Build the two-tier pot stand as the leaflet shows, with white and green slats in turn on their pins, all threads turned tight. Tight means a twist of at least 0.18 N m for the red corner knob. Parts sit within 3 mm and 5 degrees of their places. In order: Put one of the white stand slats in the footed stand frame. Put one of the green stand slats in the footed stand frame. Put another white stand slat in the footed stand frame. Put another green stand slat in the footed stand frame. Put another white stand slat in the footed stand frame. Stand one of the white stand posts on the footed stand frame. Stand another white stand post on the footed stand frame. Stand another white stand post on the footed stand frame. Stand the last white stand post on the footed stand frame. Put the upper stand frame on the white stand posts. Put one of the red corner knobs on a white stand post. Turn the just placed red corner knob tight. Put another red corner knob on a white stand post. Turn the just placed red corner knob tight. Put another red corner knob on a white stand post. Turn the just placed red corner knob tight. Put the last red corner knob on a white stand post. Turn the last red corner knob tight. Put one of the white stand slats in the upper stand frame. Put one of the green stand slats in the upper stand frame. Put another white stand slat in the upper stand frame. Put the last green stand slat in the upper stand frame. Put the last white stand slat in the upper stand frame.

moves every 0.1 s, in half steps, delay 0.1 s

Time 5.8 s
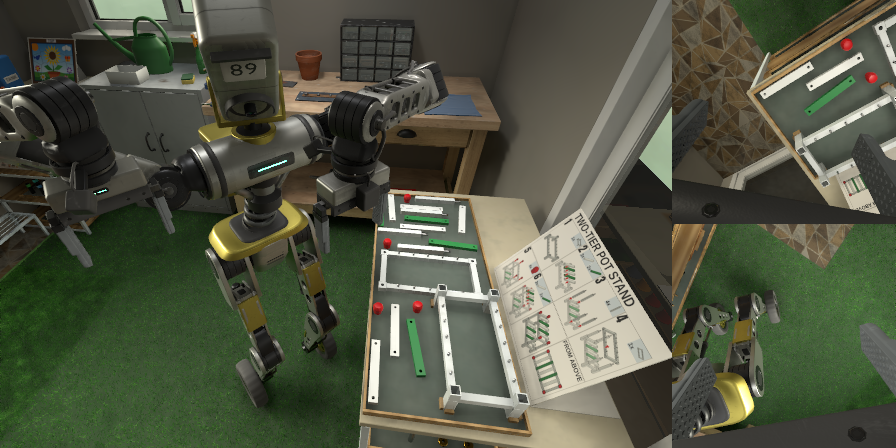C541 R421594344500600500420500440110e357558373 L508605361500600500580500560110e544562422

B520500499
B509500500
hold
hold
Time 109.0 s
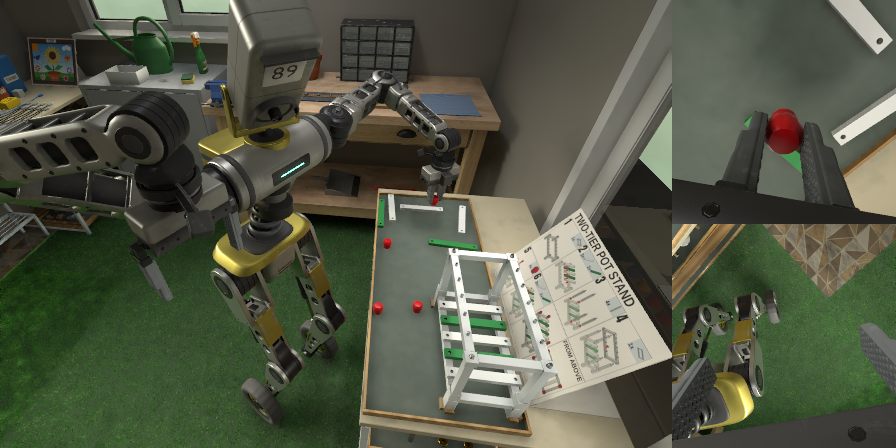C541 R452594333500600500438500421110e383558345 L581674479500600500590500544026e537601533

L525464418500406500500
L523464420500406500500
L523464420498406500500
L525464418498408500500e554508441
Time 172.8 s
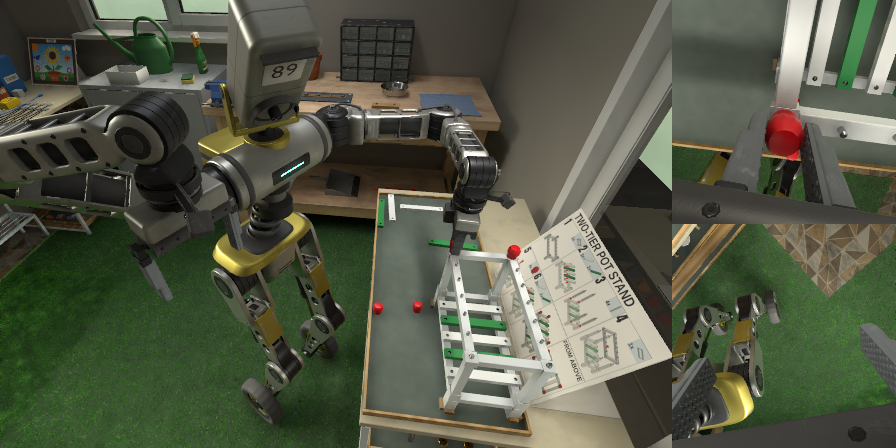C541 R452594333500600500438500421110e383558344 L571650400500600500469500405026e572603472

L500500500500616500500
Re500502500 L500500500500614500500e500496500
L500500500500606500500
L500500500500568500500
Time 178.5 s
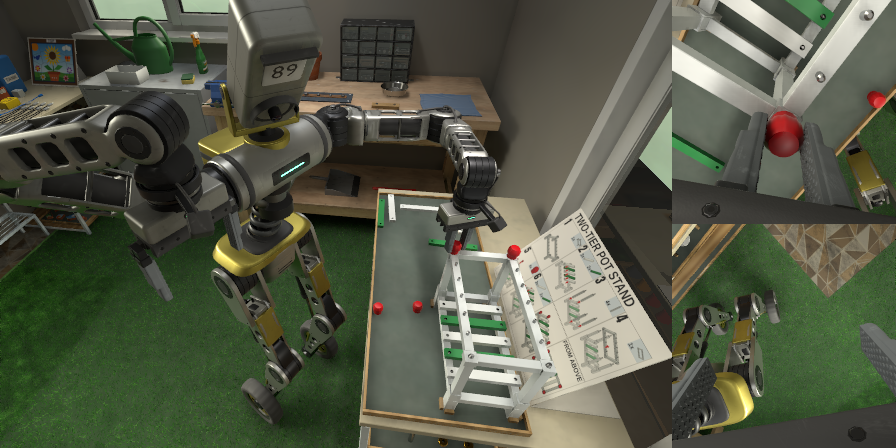C541 R452594333500600500438500421110e383558345 L571650400500600500402500478026e572604471

L500500500500504500512
hold
hold
hold
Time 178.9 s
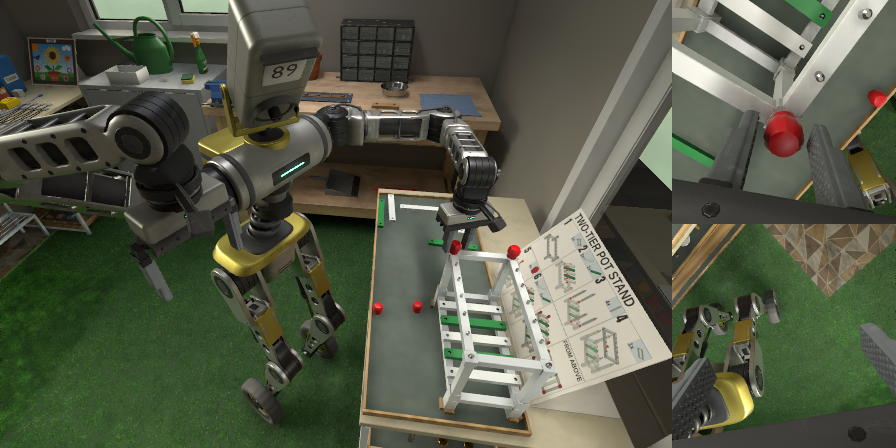C541 R452594333500600500438500421110e383558345 L571650400500600500402500479038e572604471

hold
hold
L500480500
Re500502500 L498458500500498500500e500476498
L492436498500490500500e500468492
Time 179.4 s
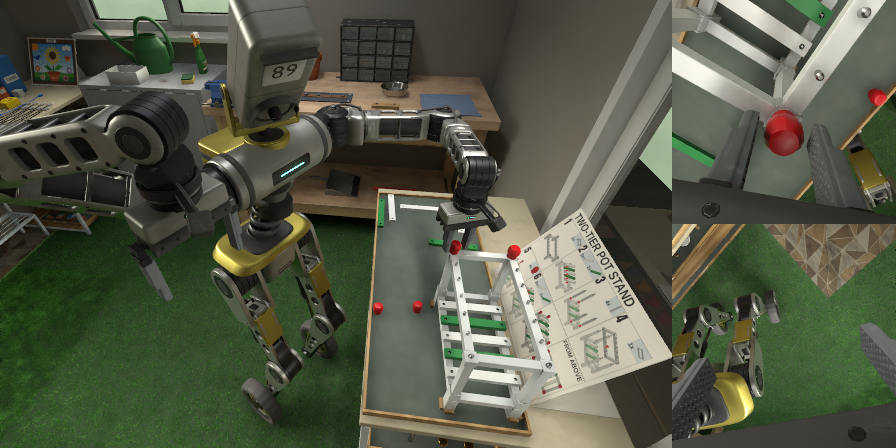C541 R452594333500600500438500421110e383558345 L571649400500600500402500480038e572604471

L478434497500480500505e498466492
L443476493500466500500e499486488
L413530491500452500500e501512484
L407570488500442502500e501522476
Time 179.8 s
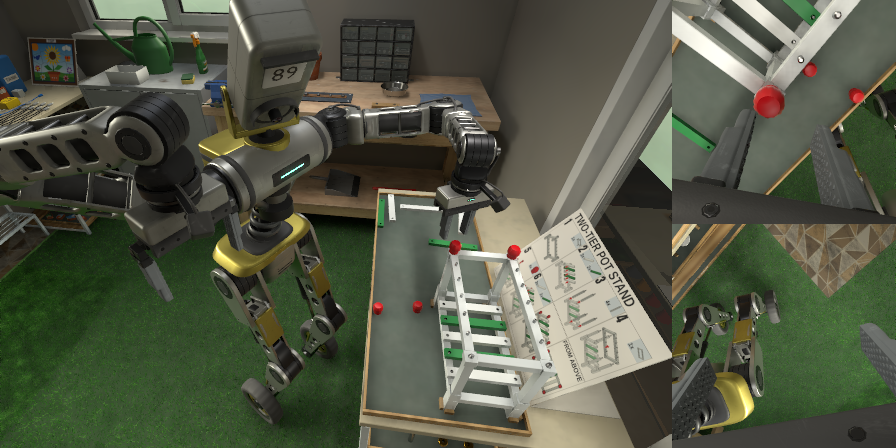C541 R452594333500600500438500421110e384559345 L565639399500600500406500465043e572598470

L413594489500434502494e500536474
L423602491500430500500
L429606490500430500500
L433610492500432500500
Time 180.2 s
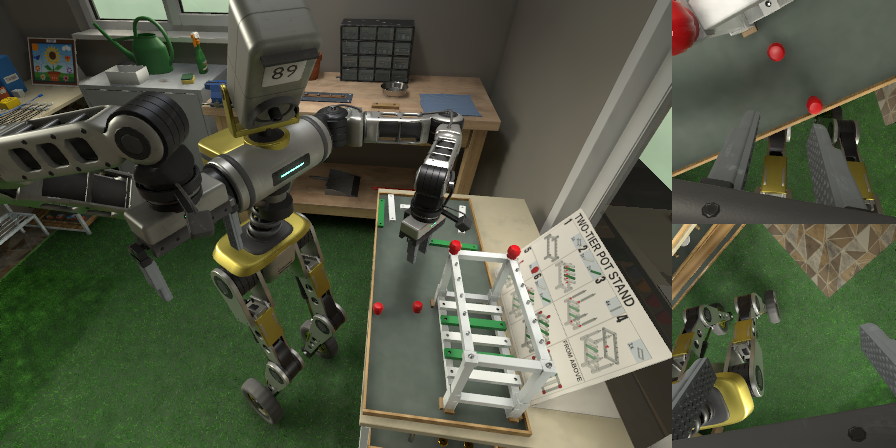C541 R452594333500600500438500421110e383558345 L547657397501600500432500427037e572605464

L435612492498436500500
L443612493498444500500
L452608495500454500500
L468588496500470500500
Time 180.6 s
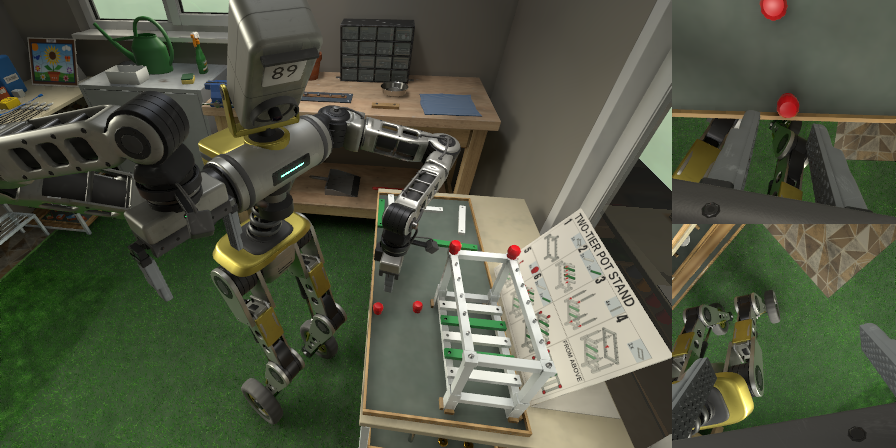C541 R452594333500600500438500421110e383558345 L533681395500600500472500404037e569619457

L482562499498486500500
L494532500
Le500498498
L502500500500500500500
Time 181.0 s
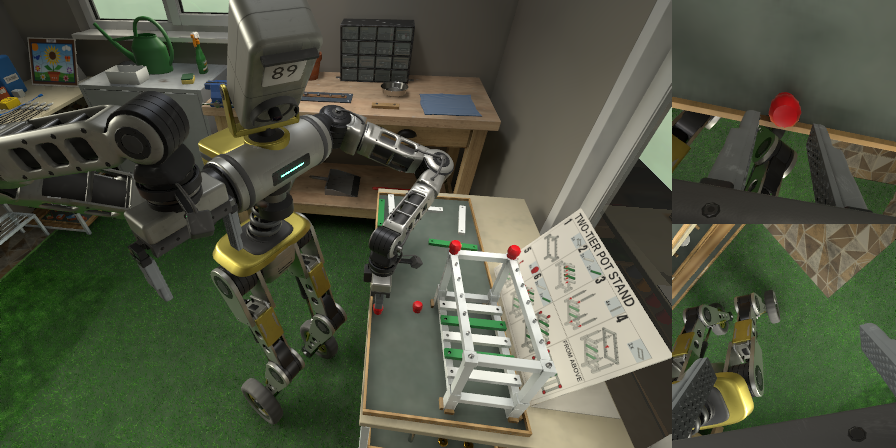C541 R452594333500600500438500421110e383558345 L528695395500600500487500401037e566628455

hold
L500504500
L500518500
L500536498
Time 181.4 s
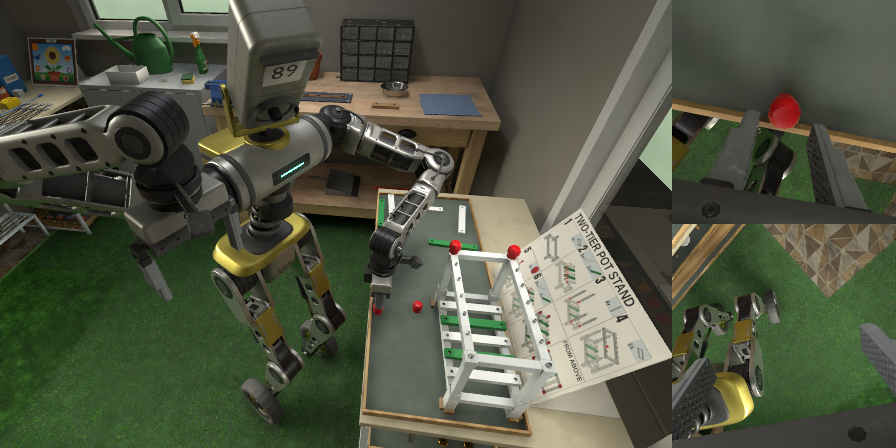C541 R452594333500600500438500421110e383558345 L528696395500600500487500401037e566627455

L502542500
L500538500
L500524500
hold
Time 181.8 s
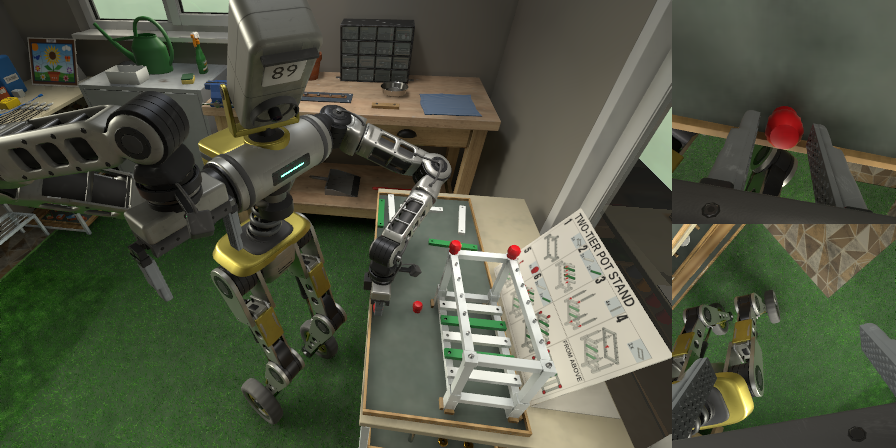C541 R452594333500600500438500421110e383558345 L528704395500600500487500401037e565631454

hold
hold
hold
L500500500500500500463
hold
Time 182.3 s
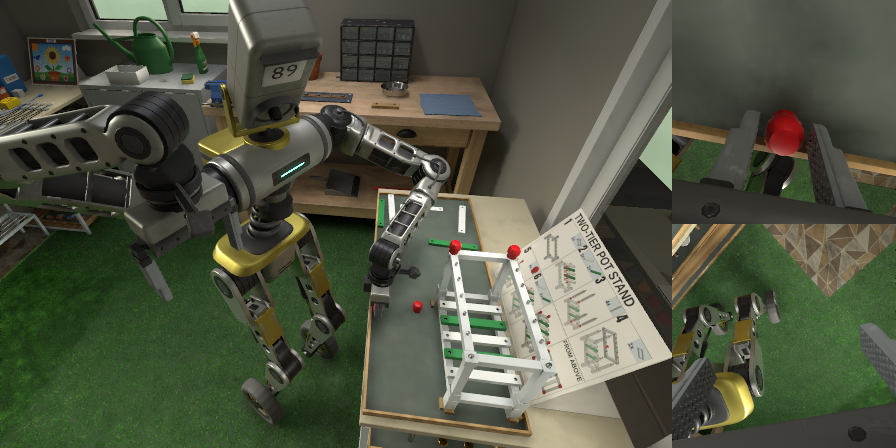C541 R452594333500600500438500421110e383558345 L528705395500600500487500401037e565632454

hold
hold
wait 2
L500480500500496500500
L500456500500490500500
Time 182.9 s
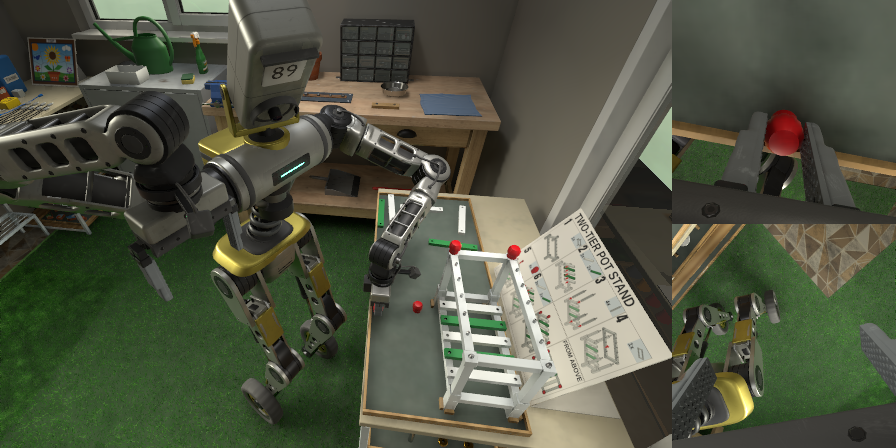C541 R452594333500600500438500421110e383558345 L528704395500600500487500401026e565632454

L506426502500466500500
L514406503500440500500
L523400509500422502500
L529404512500412502500e516460525
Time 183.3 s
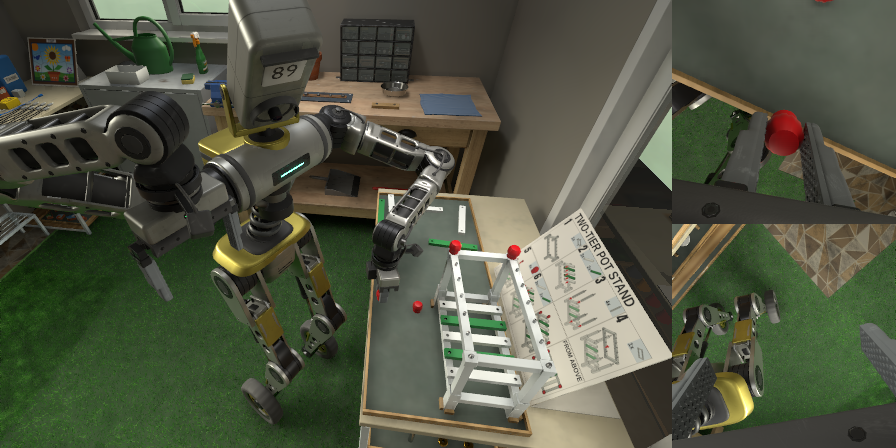C541 R452594333500600500438500421110e383558345 L530687395500600499519499402026e567627456

L535414514502408500500
L539422514502408500500
L541430516500408500500
L543436517500408500500
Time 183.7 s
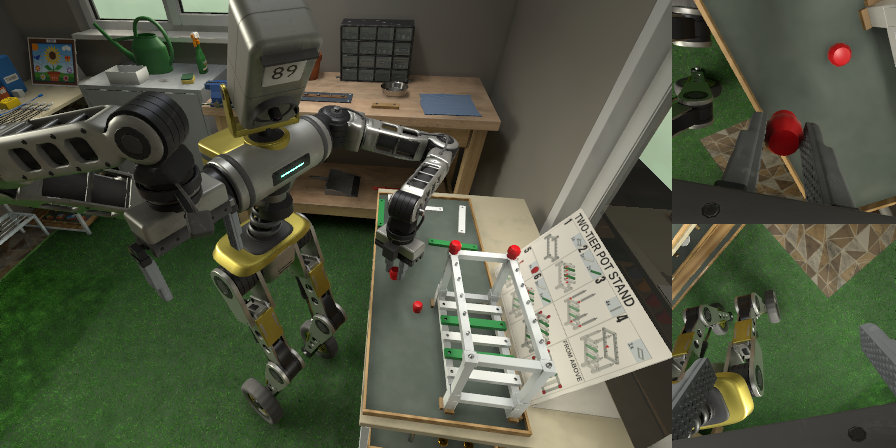C541 R452594333500600500438500421110e383558345 L538669398500600500577500436026e570619462

L545442517502408500500
L545444517502408500500
L547448517500408500500e504470528
L547450517500408500500e504470532
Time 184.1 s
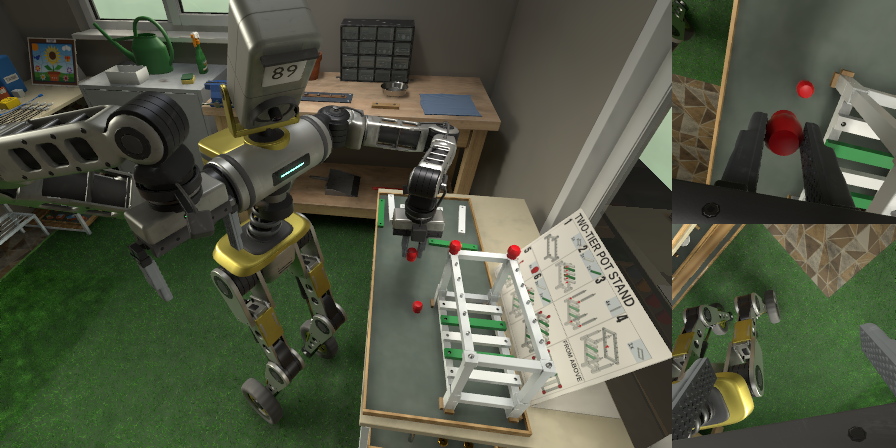C541 R452594333500600500438500421110e383558345 L548656402500600500600500499026e571614468

L549452519500408500500
L551452519500408500500
L553454521500408500500e500470528
Re502500500 L555456521500408500500e498458528
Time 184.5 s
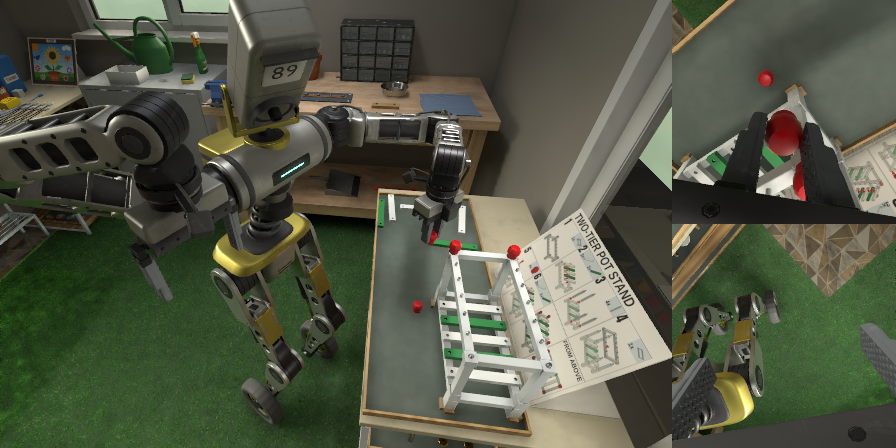C541 R452594333500600500438500421110e383558345 L558646406500600500577500563026e572608474

L557458523500408500500e497466524
L559458522500408500500e497478520
L566460524500408500500e495478518
L570460526500408500500e495468518
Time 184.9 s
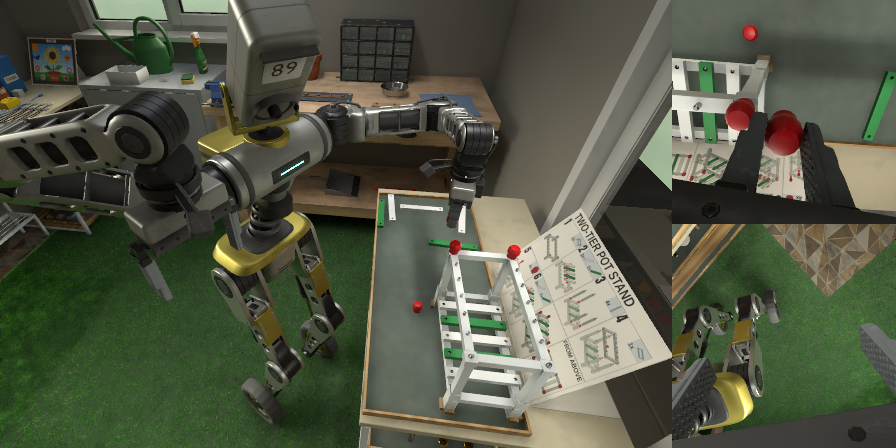C541 R452594333500600500438500421110e383558344 L571636411499600500519500598026e571601480

L574458530500410500500e495468514
L582460531500410498500e495472514
L594472536502412498500
L599482538502422500500
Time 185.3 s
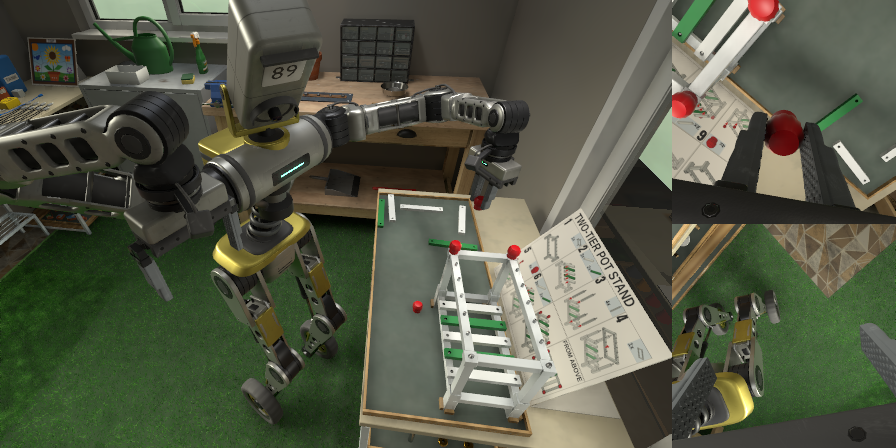C541 R452594333500600500438500421110e383558345 L588628417500600499453500588026e570595484

L576504529500450500500
L547522517500480498500
L522520507
L506508502500500498500
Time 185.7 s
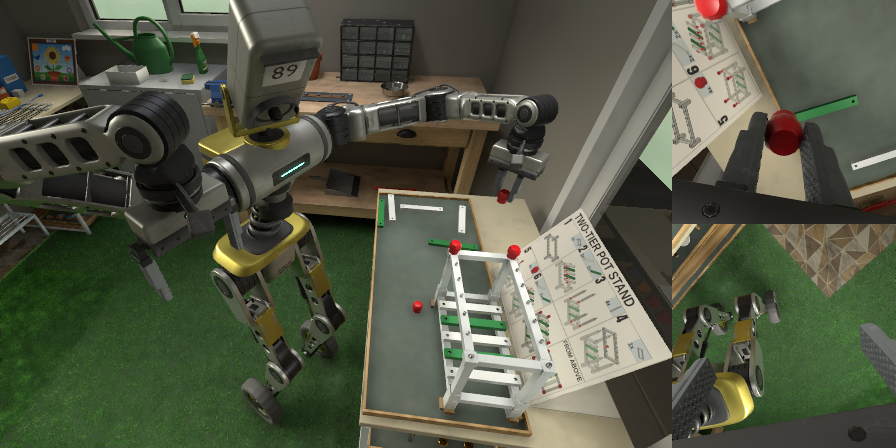C541 R452594333500600500438500421110e383558345 L603629423499600500428500569026e570595484

hold
L498500500500500500500
B500500499
B500500493
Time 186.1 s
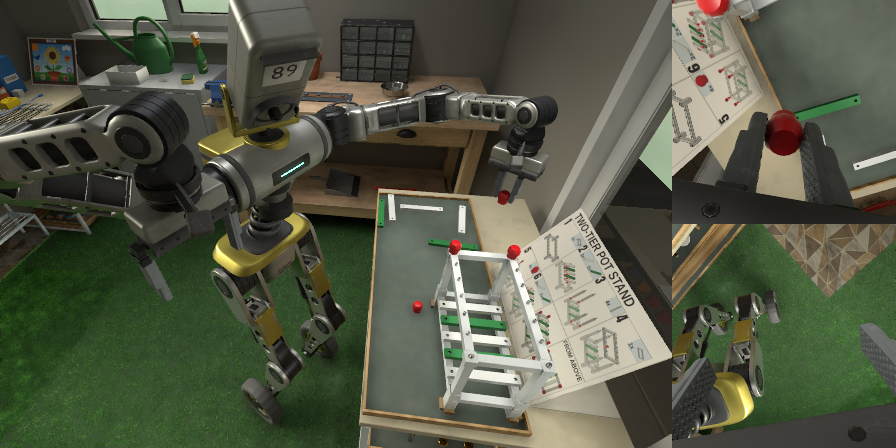C541 R452594333500600500438500421110e383558345 L603630423500600500428500569026e570596484

B500500482
B500500470
L500500498 B500500458
R498500500 L500500496 B500500447
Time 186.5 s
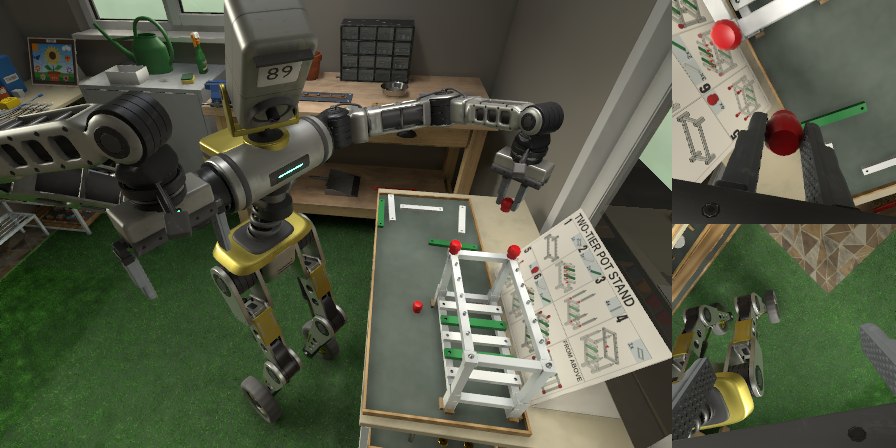C541 R446594333500600500433500426110e379558348 L602630413500600500432500574026e572596478

B500500438
B500500431
R498500500 B500500426
B500500424
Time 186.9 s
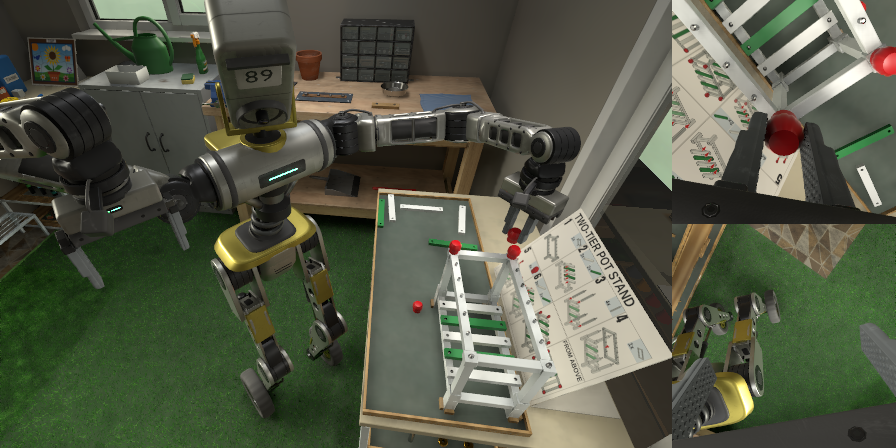C541 R426594337500600500420500440110e365558363 L595630384500600500448500585026e578596455

B500500424
B500500426
B500500430
B500500436
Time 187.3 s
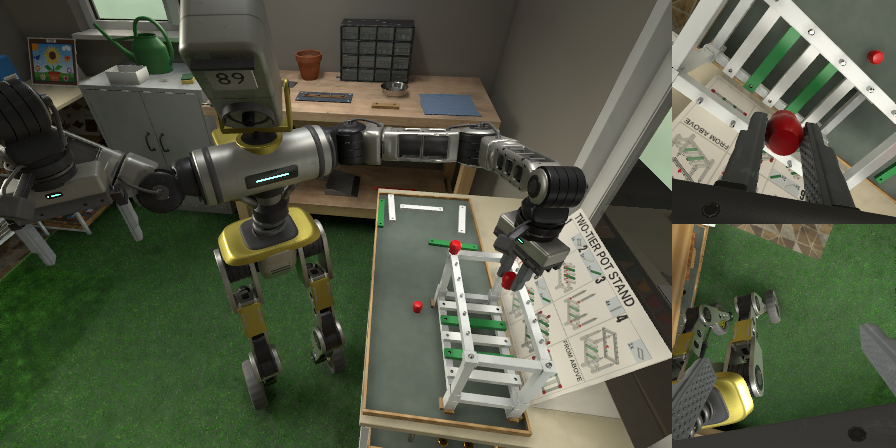C541 R405594345500600500409500460110e351559385 L580630354500600500468500595026e580596426

B500500444
B500500454
B500500466
R502500500 B500500478
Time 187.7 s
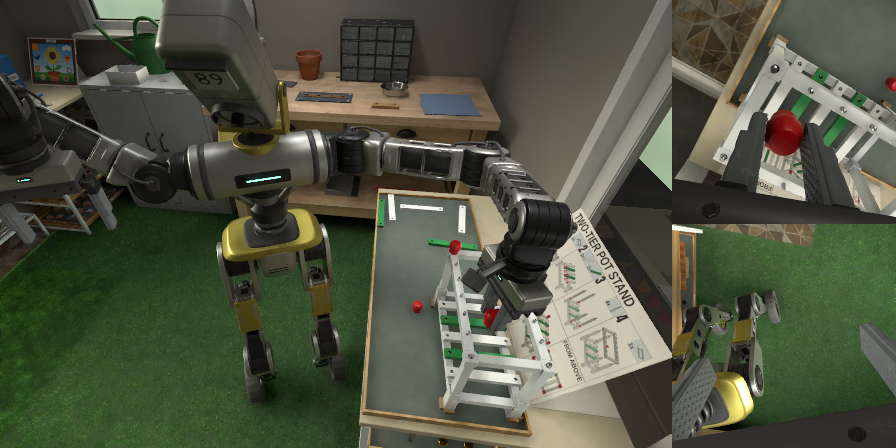C541 R391594354500600500403500474110e344559403 L566630334500600500484500599026e577596405

L502500502 B500500490
R502500498
L502500502
hold
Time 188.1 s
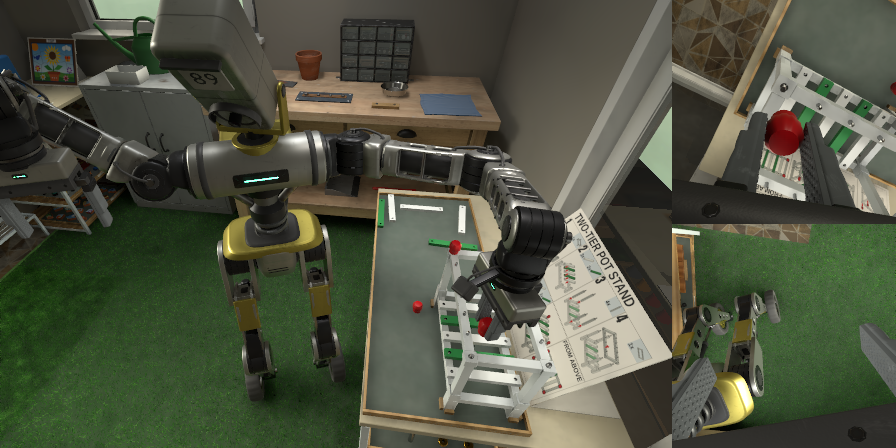C541 R389594356500600500403500477110e343558408 L563630332500600500486500599026e575596400

hold
L498524498
L496550496
L496560498500502500500
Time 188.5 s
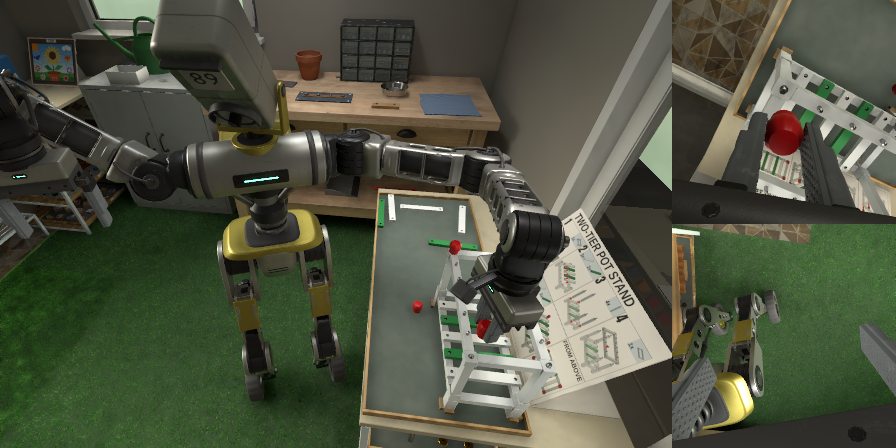C541 R389594356500600500403500477110e343558407 L563633332500600500486500599026e576596400

L498552498
L500530498
L498510500
L498500500
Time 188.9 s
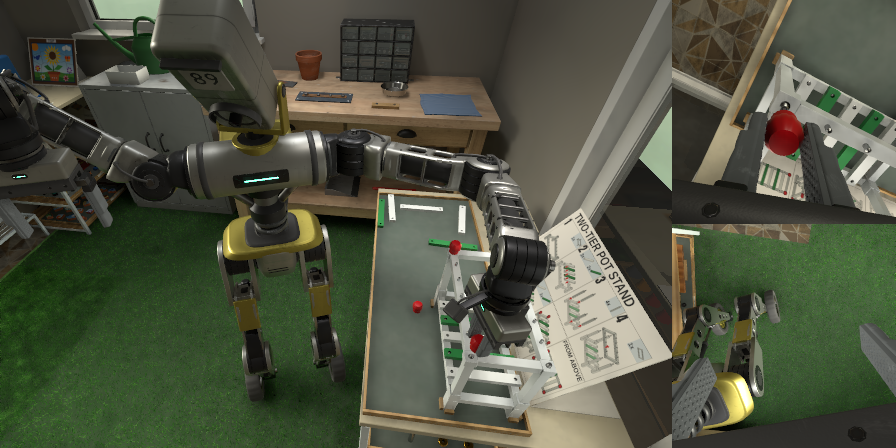C541 R390594356500600500403500477110e343558407 L563642331500600500487500599026e576601401

hold
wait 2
L500514500
L500528500
L502534500
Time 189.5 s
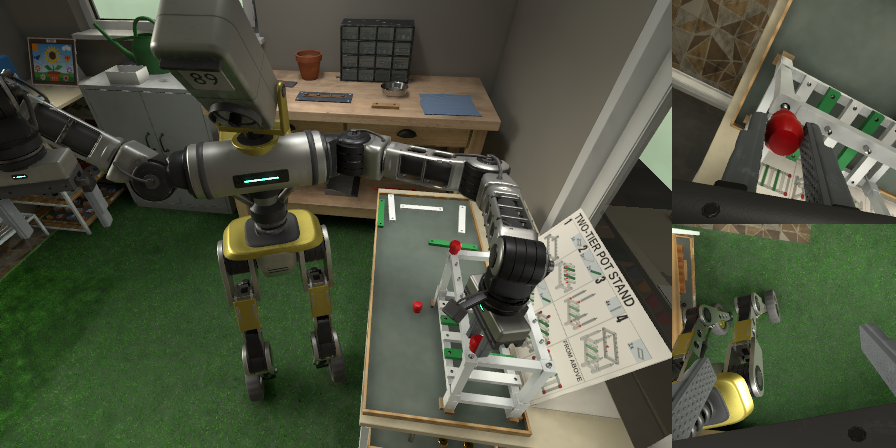C541 R389594356500600500403500477110e343558407 L562643331500600500487500599026e577601401

L502530500
L500518500
hold
hold
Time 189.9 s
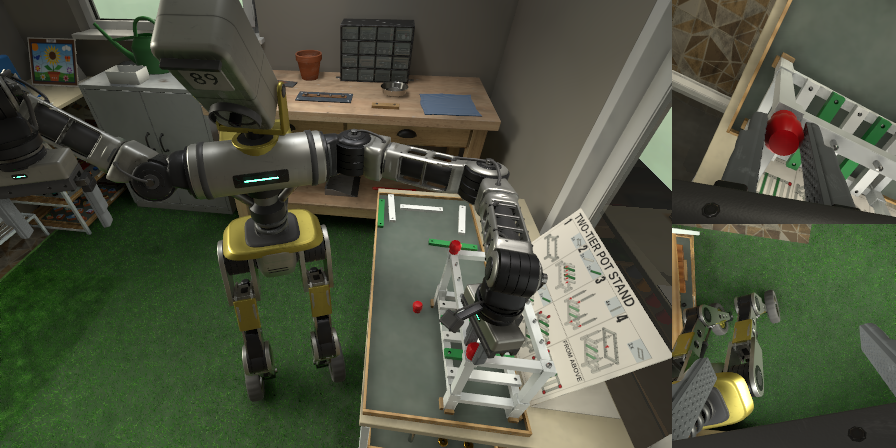C541 R389594356500600500403500477110e343558407 L562649331500600500487500599026e577603401

hold
L500504500500512500500
L500504500500528500500
L500504500500564500500e500498502
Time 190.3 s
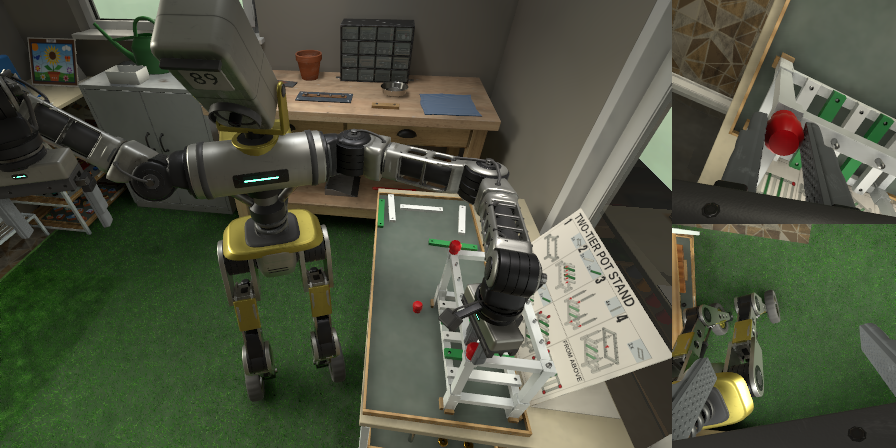C541 R389594356500600500403500477110e343558407 L562649331500600500493500600026e577603401

L500504500500598500500
L500504500500614500500
L500504500500616500500e498498500
L500504500500618500500
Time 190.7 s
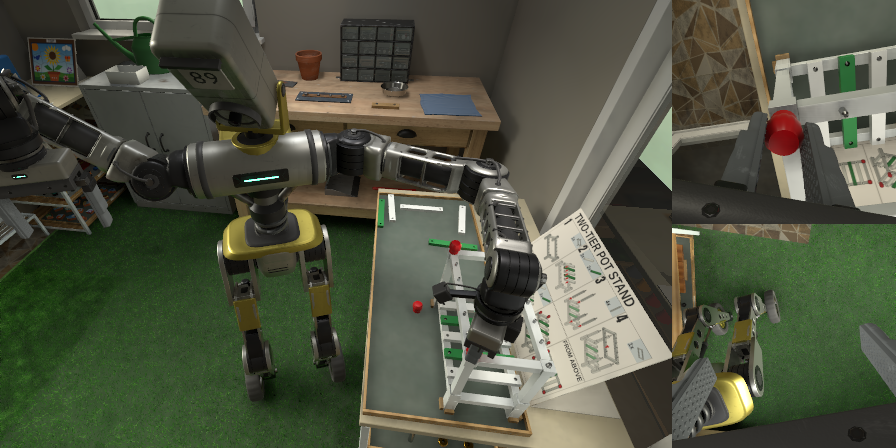C541 R389594356500600500403500477110e343558407 L562649331500600500560500580026e577603402

L500504500500618500500
L500504500500618500500
Re500502500 L500504498500618500500e500498500
L500504498500616500500
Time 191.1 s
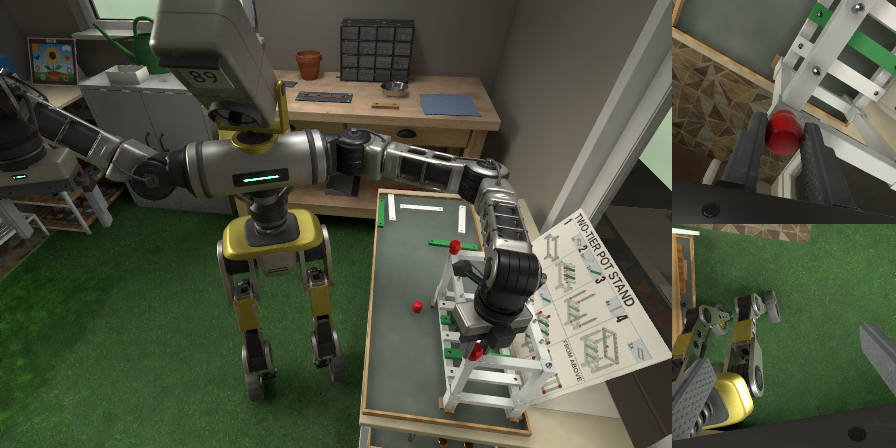C541 R389594356500600500403500477110e343558407 L563649331500600500600500506026e577603402

L500502498500616500500
L500502500500618500500
Re500502500 L500502500500618500500e500496500
L500502500500618500500
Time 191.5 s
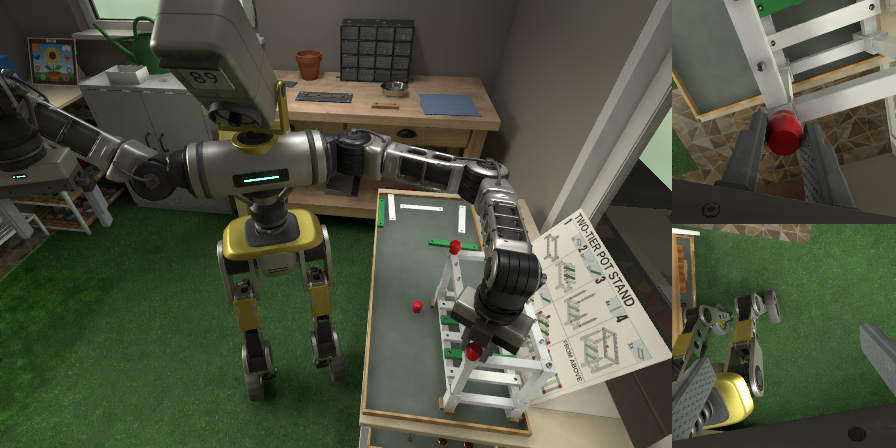C541 R389594356500600500403500477110e343558407 L563649331500600500570500428026e577603401

L500502498500618500500
L500502498500616500500
L500502500500616500500
L500502500500616500500e500496502
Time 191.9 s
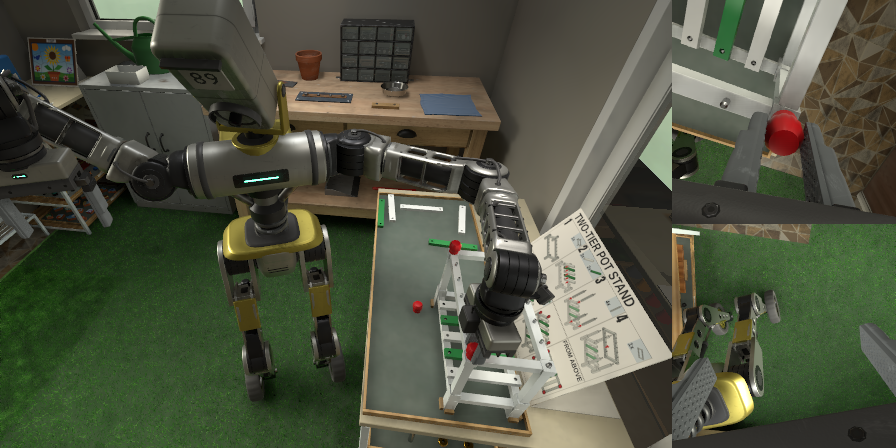C541 R389594356500600500403500477110e343558407 L563649331501600500490500400026e577603401

L500502500502616500500
L500502500502616500500
L500502500500616500500
Re500502500 L500502500500616500500e500496500
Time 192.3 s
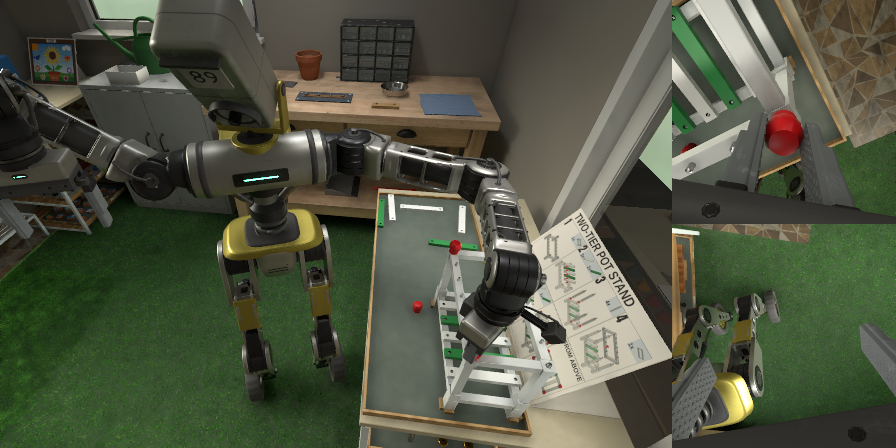C541 R389594356500600500403500477110e342558407 L563649331500600500418500443026e577603401

L500502500500608500500
L500502500500568500500
L500502500500526500500
hold
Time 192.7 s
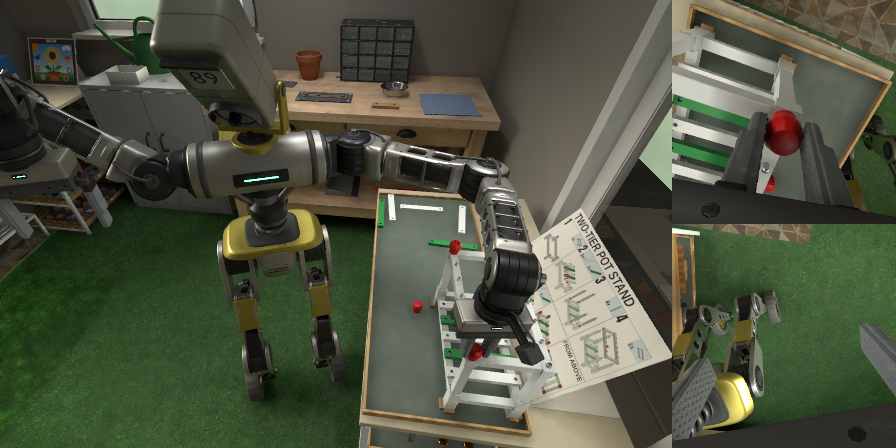C541 R389594356500600500403500477110e342558407 L563649331500600499400500502026e577603402

hold
L500502500500452500510
L500502500500406500508
L500500500500390500500
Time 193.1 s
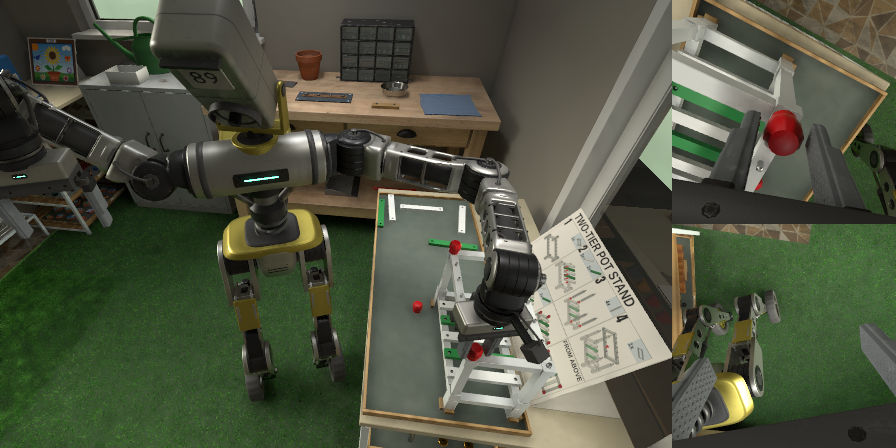C541 R389594356500600500403500477110e343558407 L563649331500600500402500479036e577603402

Re500502500 L500498500500388500500e500494498
L500498500500388500500
L500498500500388500500
L500500500500388500500
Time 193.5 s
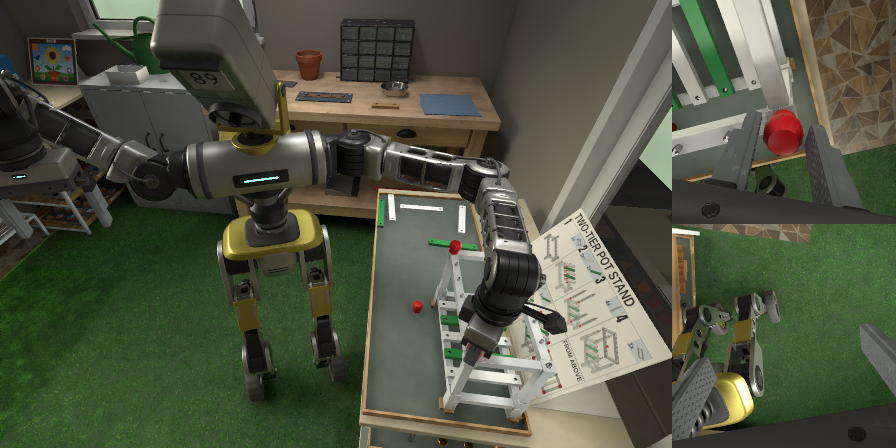C541 R389594356500600500403500477110e343559407 L563649331500600500449500414034e577603402

L500502500500388500500e500500502
L500500500500388500500
L500498500500388500500
L500500500500388500500e498496500
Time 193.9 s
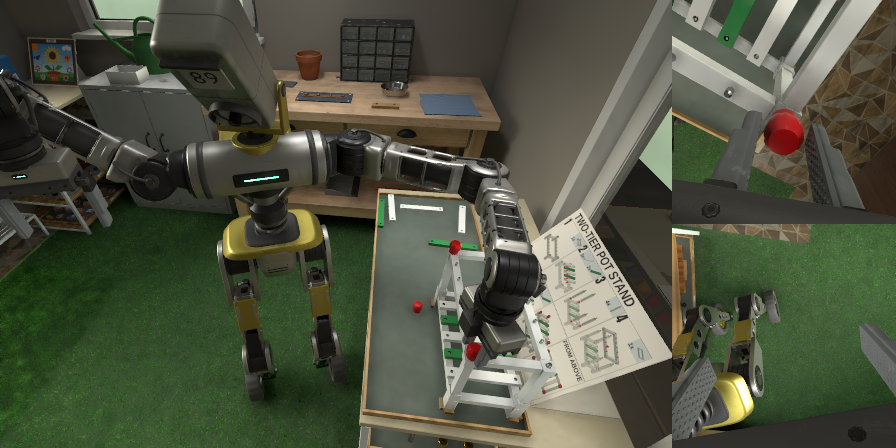C541 R389594356500600500403500477110e343558407 L563649331500600500530500405034e577603401

L500500498500388500500
L500500500500388500500
L500500500500388500500
L500500500500388500500
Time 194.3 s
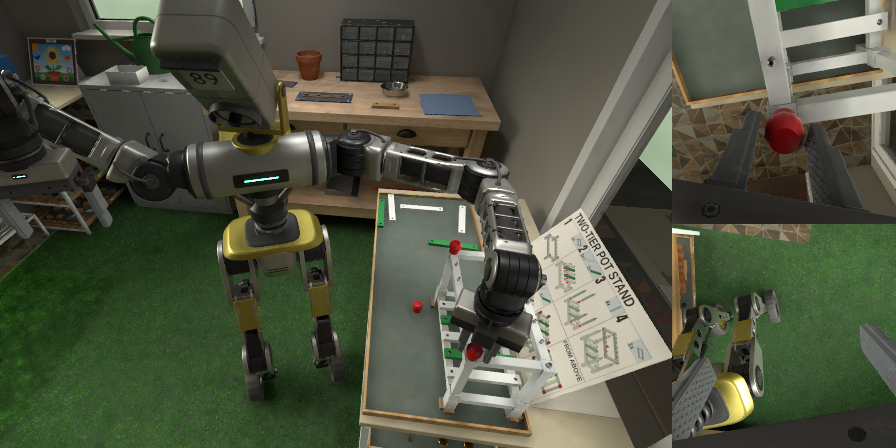C541 R389594356500600500403500477110e343559407 L562649331500600500591500458034e577603401

L500500500500388500500e498496498
L500500500500388500500
L500500500500388500500
L500500500500388500500
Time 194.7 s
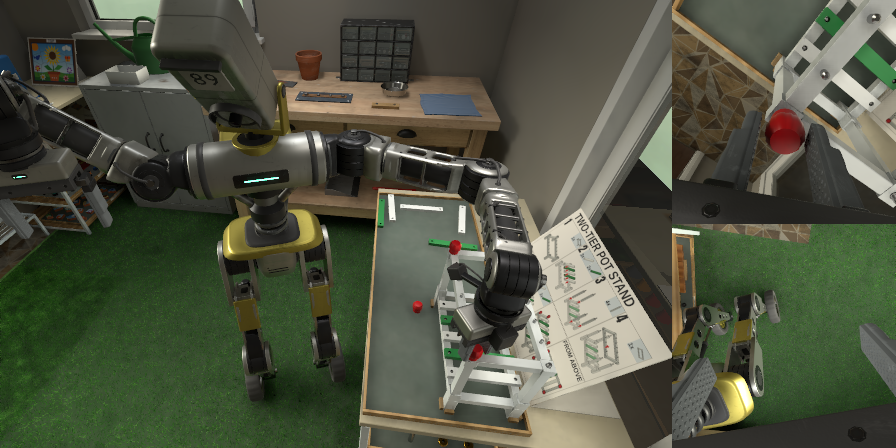C541 R389594356500600500403500477110e343559407 L563649331500600500592500540034e577603401

L500500500500388500500e500496504
L500500500500388500500
L500500500500388500500
L500500500500388500500
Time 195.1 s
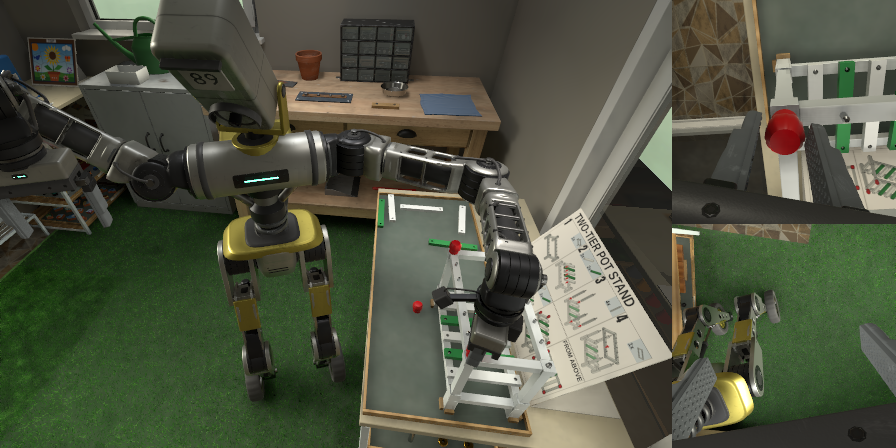C541 R389594356500600500403500477110e343559407 L563649331500600500532500595034e577603401

L500500500500404498500
L500500500500480498500e500496504
L500500500500564500465
L500500500500604502500
